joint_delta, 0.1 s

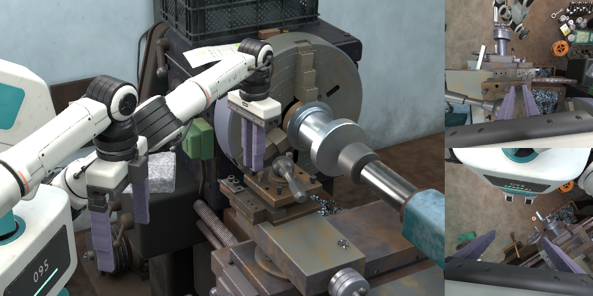R joints 153 3 -102 73 -28 103 -110, 304 28 383, 0 0 -100, 0 100 0, 128. L joints 134 -5 99 79 47 95 164, 384 510 277, 0 0 -100, -82 57 0, 20. Torso joints 378. Camera 785 -868 1113, -28 83 -49, 95 32 -1

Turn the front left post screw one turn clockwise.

L494496504516505487485500
